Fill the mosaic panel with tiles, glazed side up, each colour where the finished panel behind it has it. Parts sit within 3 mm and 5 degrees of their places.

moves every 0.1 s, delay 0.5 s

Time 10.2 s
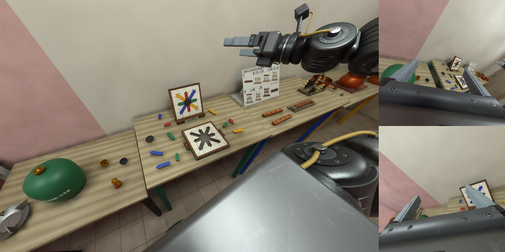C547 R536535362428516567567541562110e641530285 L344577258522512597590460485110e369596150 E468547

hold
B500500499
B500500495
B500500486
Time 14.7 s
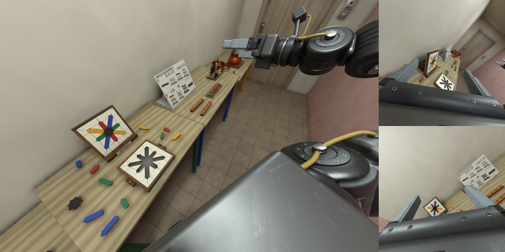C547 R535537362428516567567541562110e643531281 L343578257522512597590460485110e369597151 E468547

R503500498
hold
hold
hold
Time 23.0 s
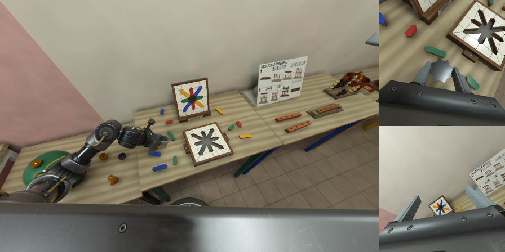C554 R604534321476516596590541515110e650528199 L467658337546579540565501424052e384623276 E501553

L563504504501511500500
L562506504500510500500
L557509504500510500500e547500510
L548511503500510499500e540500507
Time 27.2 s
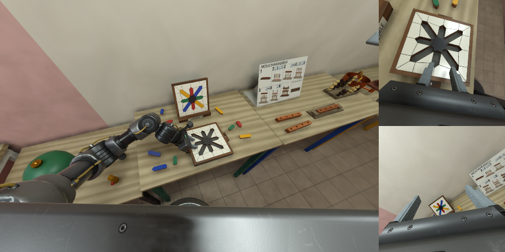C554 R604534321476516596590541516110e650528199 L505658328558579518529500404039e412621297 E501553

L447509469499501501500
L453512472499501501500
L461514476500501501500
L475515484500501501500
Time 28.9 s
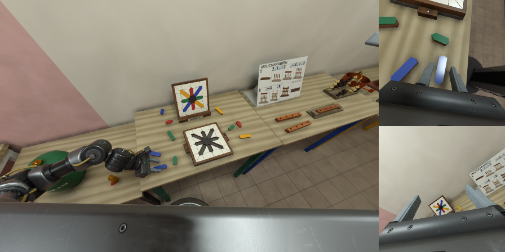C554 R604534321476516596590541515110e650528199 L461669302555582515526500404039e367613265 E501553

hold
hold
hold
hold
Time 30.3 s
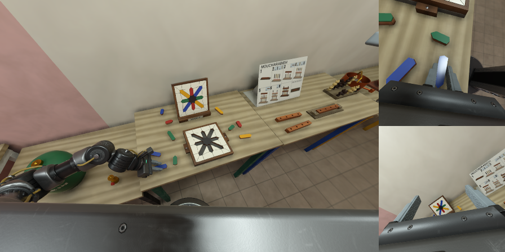C554 R604534321476516596590541515110e650528199 L462670302555582515527500404022e368614265 E501553

L555489525500481500500e566480575
L555494525500481500500e571470572
L555498524500481500500e578464564
L555502524499481500500e581462552
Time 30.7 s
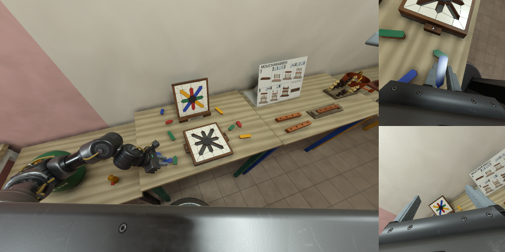C554 R604534321476516596590541515110e650528199 L476659308551582525545499411022e381616282 E501553

L554506523499481500500e582462540
L549510521500481500500e578472525
L541513518500481500500e570483511
L526515511500483500500e552490504
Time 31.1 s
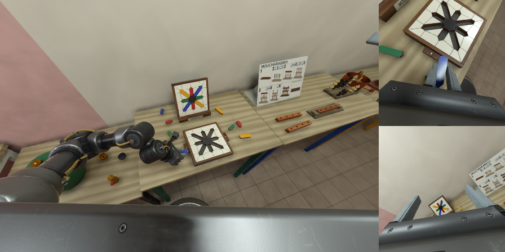C554 R604534321476516596590541515110e650528199 L497656318543582538566500425022e407606308 E501553

L514512506500486500500e537493501
L504508502e519495500
Le507498500
hold
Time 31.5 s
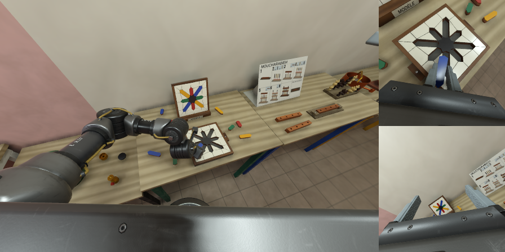C554 R604534321476516596590541515110e650528199 L516659326532582547582500443022e436595319 E501553

hold
hold
L500501500500499500500
L500503500
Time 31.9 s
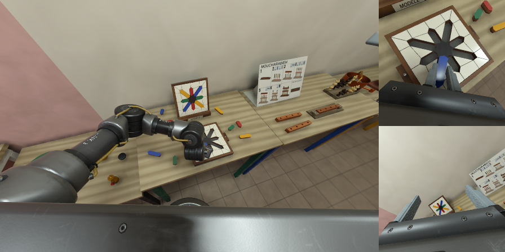C554 R604534321476516596590541515110e650528199 L520663328526582551589500454022e446594320 E501553

L499505500500499499500
L499505499
L499505499
L500505499
L500505500
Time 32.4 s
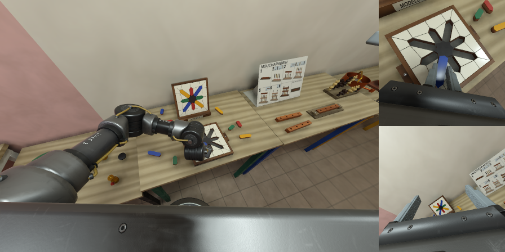C554 R604534321476516596590541515110e650528199 L520663328526582551589500455022e446594319 E501553

L500505500
L500504500499500500510
hold
hold
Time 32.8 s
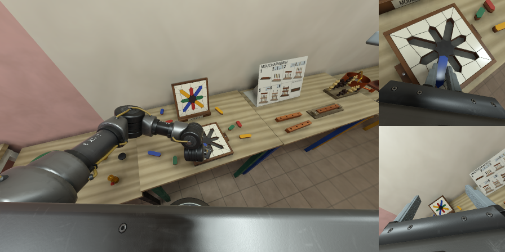C554 R604534321476516596590541515110e650528199 L520665328526582551589499455022e446595319 E501553

hold
hold
hold
L498494499499497501500
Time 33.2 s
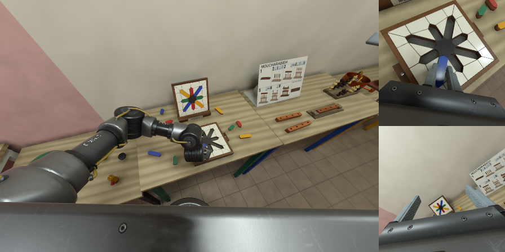C554 R604534321476516596590541515110e650528199 L520667328526582550589499455032e445595319 E501553

L494488497498494501500e515489502
L483481491496489502500e521470511
L469480486494487502507e523446516
L454484481493484503500e518439518
L445492479493484503500e510447513
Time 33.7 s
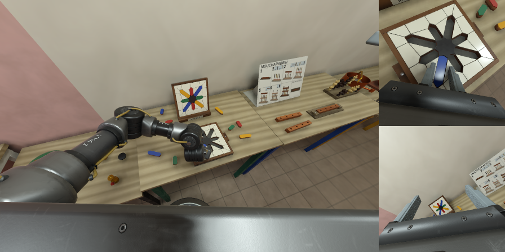C554 R604534321476516596590541515110e650528199 L519666328525583550590499456032e445595319 E501553

L441500477492483503500e505456509
L442506478492484503500e503464506
L447513481492484502500e500473504
L456517485492484502500e497484503
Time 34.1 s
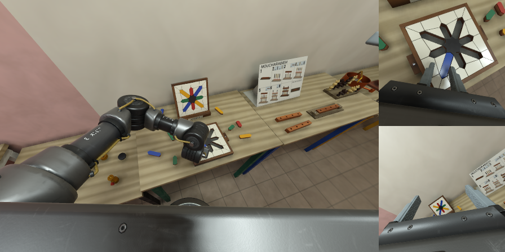C554 R604534321476516596590541515110e650528199 L509660323516586548595498470039e452580324 E501553

L470517491492486501500e492494501
L484514496494489501500
L493509499496494500500
L498504499498497500500
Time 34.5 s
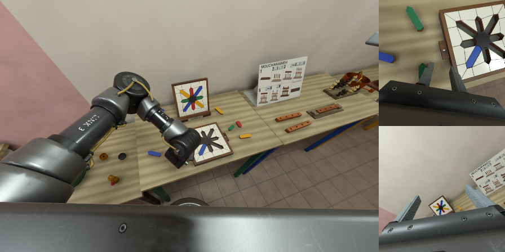C554 R604534321476516596590541515110e650528199 L491661316506590542599499488039e454568326 E501553

hold
hold
hold
L499505501
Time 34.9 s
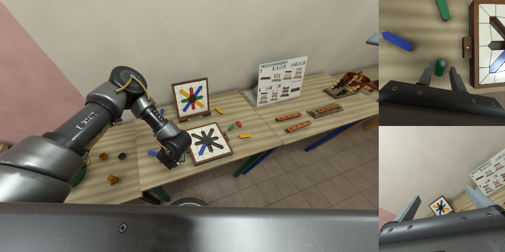C554 R604534321476516596590541515110e650528199 L480666313498594535600500505039e451564327 E501553

L499510502
L499513502500499500500
L500512502
L500508501
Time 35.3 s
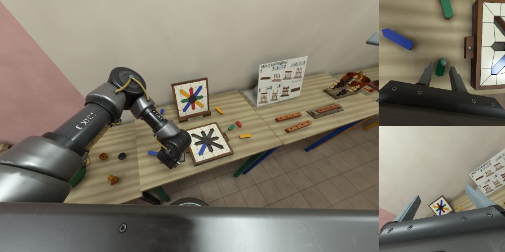C554 R604534321476516596590541515110e650528199 L480667313498594534600500507039e450565327 E501553

hold
hold
L500500500500500500474
hold
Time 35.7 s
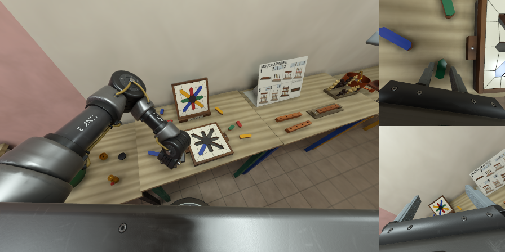C554 R604534321476516596590541515110e650528199 L480671313497594534600500507039e449569327 E501553

hold
hold
hold
hold
hold
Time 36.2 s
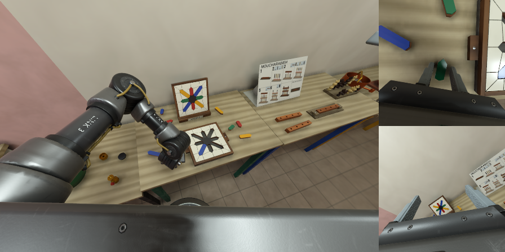C554 R604534321476516596590541515110e650528199 L480672314497594534600500507038e449569327 E501553

hold
L500495500
L502489501500502500500
L508481504500508500500
L515476508501515500500
L523476512500519500500
L530478516500520500500
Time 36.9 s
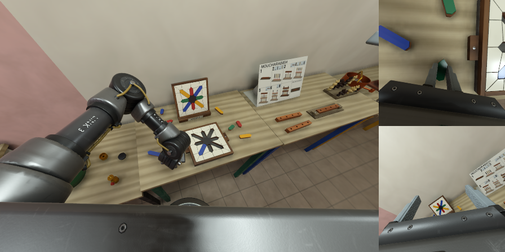C554 R604534321476516596590541515110e650528199 L480672314497594534600500507022e449570327 E501553

L535483519500521500500e499482501
L536487519500521500500e501485501
L537490519500521500500
L538492519500521499500
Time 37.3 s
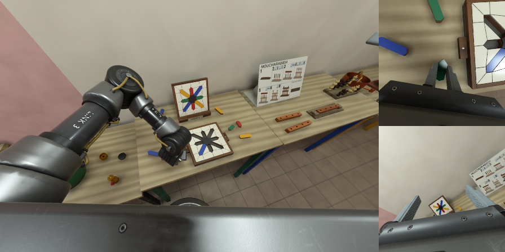C554 R604534321476516596590541515110e650528199 L484665316502594535600500495022e449564327 E501553

L538494520500521499500
L538496521500521499500
L538498521500521500500
L538500521500521500500
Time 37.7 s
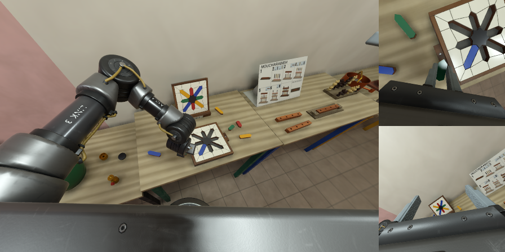C554 R604534321476516596590541515110e650529199 L497659322510594532595501468022e449557328 E501553

L538501520500521500500
L538503519500521499500
L538505520500521499500e519510495
L536508519501521500500e519517494
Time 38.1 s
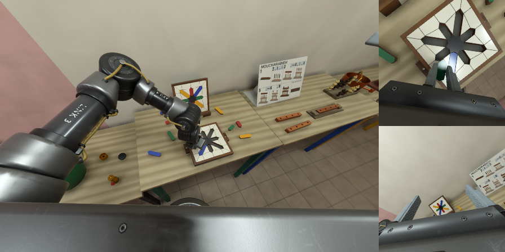C554 R604534321476516596590541515110e650529199 L514657331520594527580500440022e451556327 E501553

L532511517500521500500e519521493
L527513514500521500500e518520492
L517511510500518499500e513515495
L509510504501514499500e508510497
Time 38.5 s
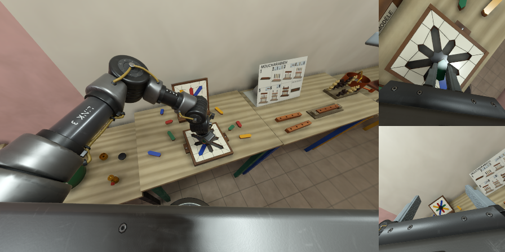C554 R604534321476516596590541515110e650529199 L528658339527594520561500420022e458558326 E501553

L502506502501508500500e501505498
L500502500500504500500
L500500500
hold
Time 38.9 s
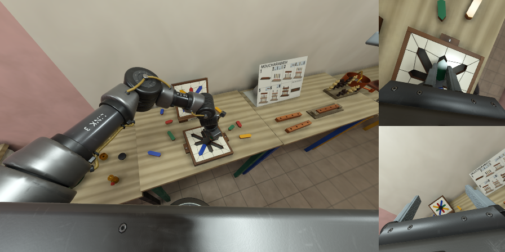C554 R604534321476516596590541515110e650529199 L538662344531594513540499408022e464564324 E501553

hold
L500501499
L499503499500499500500
L499505499
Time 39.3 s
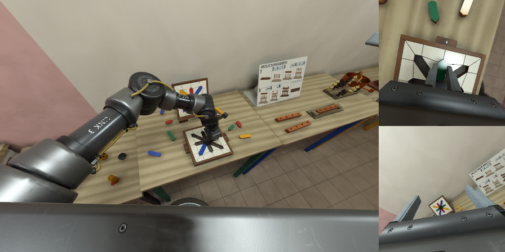C554 R604534321476516596590541515110e650529199 L540664345532594510530500405022e466566323 E501553

L499505500
L500505500
L500505500
L500505500e499508499
L500504500e497509499
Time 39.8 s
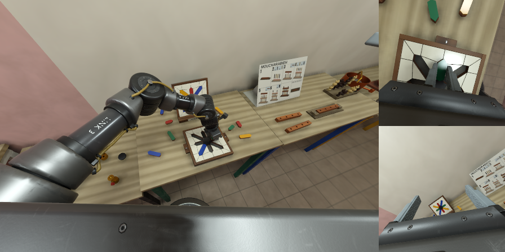C554 R604534321476516596590541515110e650529199 L540665344532594510531500405022e466567323 E501553

L499504500500500500510e499509500
Le499504500
hold
L500500501
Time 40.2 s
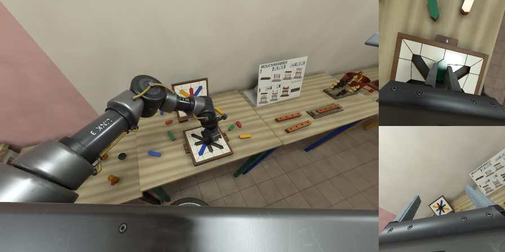C554 R604534321476516596590541515110e650529199 L540667345532594510531500405022e466569322 E501553

hold
hold
hold
hold
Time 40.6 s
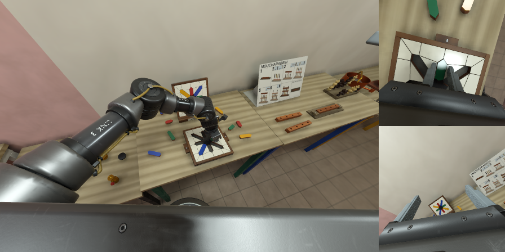C554 R604534321476516596590541515110e650528199 L540667345532594510531500405032e466571322 E501553

hold
L497494501500500499500
L491489503501499497500
L477484510502498496500
L463483516502498494508
L450484522502498494500
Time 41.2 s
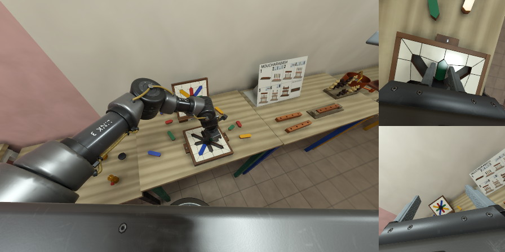C554 R604534321476516596590541515110e650528199 L540667345532594510531500405032e466571322 E501553

L444489524502498494500
L442493525502498494500
L442496525502499494500
L442498525502499494500
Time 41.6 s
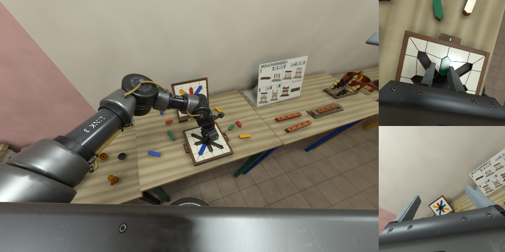C554 R604534321476516596590541516110e650528199 L532662348536592513533500405036e454567326 E501553

L442500526502498494500
L442502526502498493500e449503491
L442503527502498493500
L443505527503498494500
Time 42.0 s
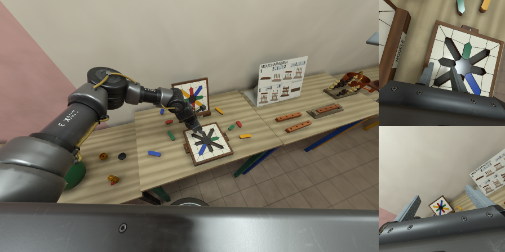C554 R604534321476516596590541516110e650528199 L511659357543589516535500406040e430565328 E501553

L444508527503498494500
L450510525503498494500
L458512523502498494500
L472513516502498495500
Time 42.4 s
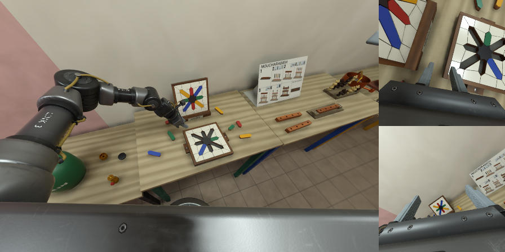C554 R604534321476516596590541516110e650528199 L489659367550584520537500407040e410566325 E501553

L486512511502499496500
L496507505
L500503502
hold
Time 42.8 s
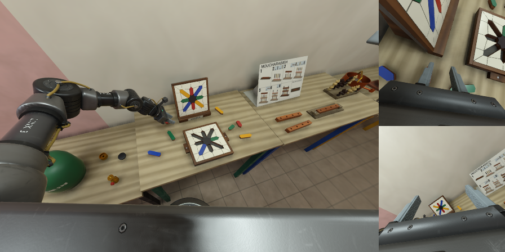C554 R604534321476516596590541515110e650528199 L472662376556580523539500408040e400569321 E501553

L500500500500499500500
L500500500
hold
L501503500
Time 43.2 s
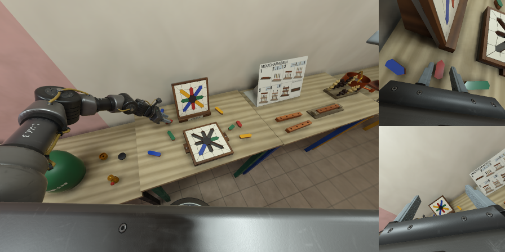C554 R604534321476516596590541515110e650528199 L466666380559577526540500408040e397574319 E501553

L503507502500501500500
L504511503
L503513504
L502510502
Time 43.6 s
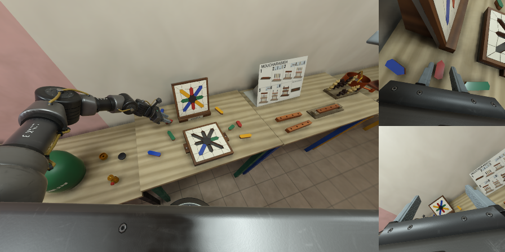C554 R604534321476516596590541515110e650528199 L466666380559577526541500409040e397575319 E501553

L501505501
hold
hold
L500500500500500500473
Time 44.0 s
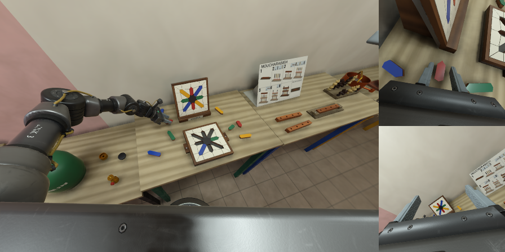C554 R604534321476516596590541515110e650528199 L467670381559577525540500408040e400577319 E501553

L500500500
hold
hold
hold
hold
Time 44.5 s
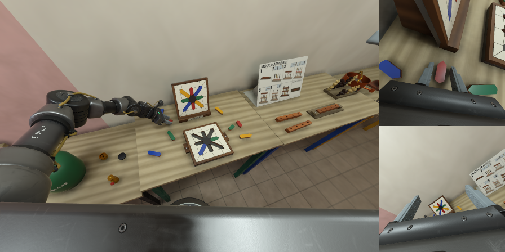C554 R604534321476516596590541515110e650528199 L468671381559577526540500408040e401579319 E501553

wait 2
L500496500
L501491499500498500500
L505483498500492500500
L511478495500485500500
L518476491500481500500
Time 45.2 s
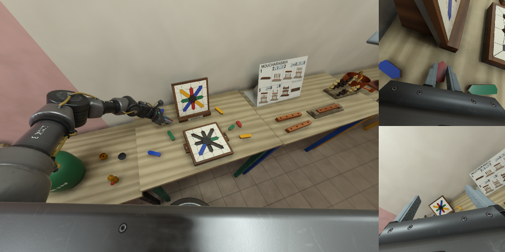C554 R604534321476516596590541515110e650528199 L468671381559577525540500408022e401579319 E501553

L523478488500480500500
L527482486500480500500e506493504
L530486486500480500500e515496507
L532490485500480500500
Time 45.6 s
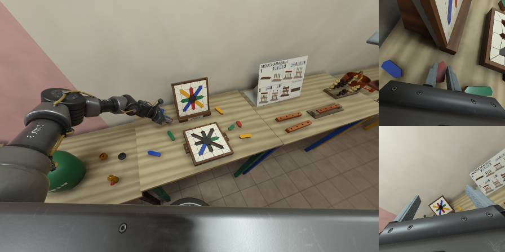C554 R604534321476516596590541515110e650528199 L469667381557577529546500411022e399577319 E501553

L532492485500479500500
L532494484500479500500
L532495484500479500500
L532497484500479500500
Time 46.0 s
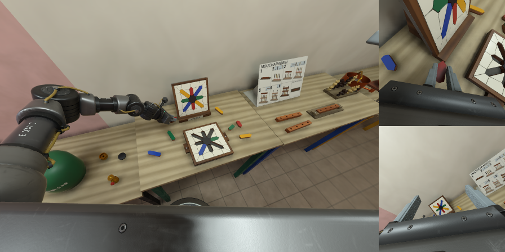C554 R604534321476516596590541515110e650529199 L479659376546577545570500429022e399573320 E501553

L532499484500479500500
L533500484500479501500
L532501485500479501500
L533502484500479500500
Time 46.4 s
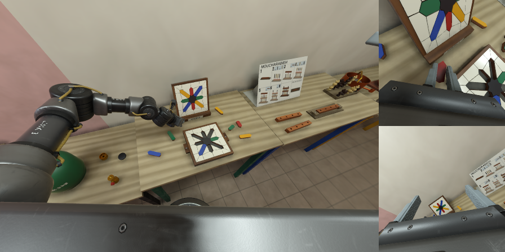C554 R604534321476516596590541515110e650529199 L490656370534577554585500447022e407574323 E501553

L532504484500479500500
L531506485500479500500
L530509485500478501500
L527512486500478501500e568508478
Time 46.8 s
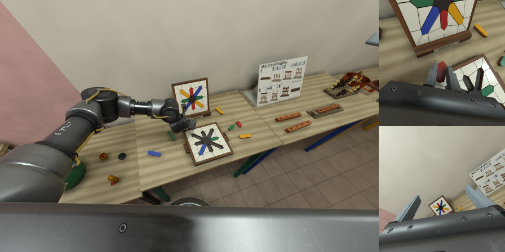C554 R604534321476516596590541515110e650529199 L502656364518577562596500472022e425579325 E501553

L522514488500479501500e563501477
L513512492500482500500e548497481
L506509496500486500500
L501505498500492500500
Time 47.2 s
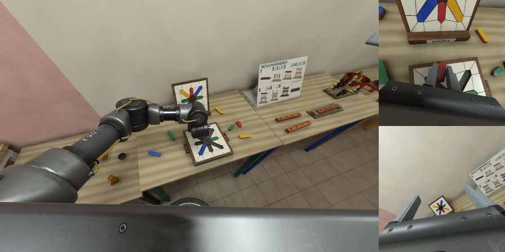C554 R604534321476516596590541515110e650528199 L514657359501577564600499499022e450587321 E501553

hold
L499500500500499500500
hold
hold
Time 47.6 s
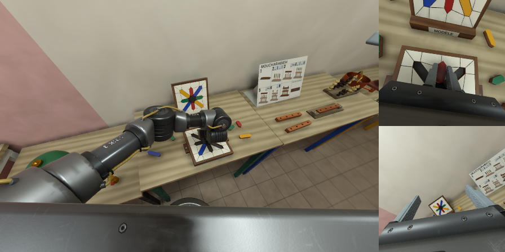C554 R604534321476516596590541515110e649528199 L522662354483576562596500527022e476589312 E501553

hold
L500501501
L500503501500500499500
L500505501
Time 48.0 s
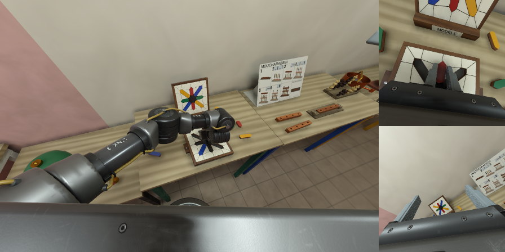C554 R604534321476516596590541515110e650528199 L522663354481576561595500530022e478589311 E501553

L499505501
L500505501
L499504500
L500504499
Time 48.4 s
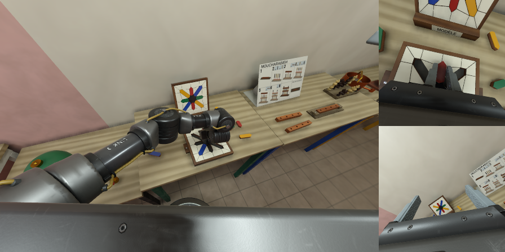C554 R604534321476516596590541515110e650528199 L522663354481577561595500530022e478589310 E501553

L500504500
L500504500500500500510
hold
hold
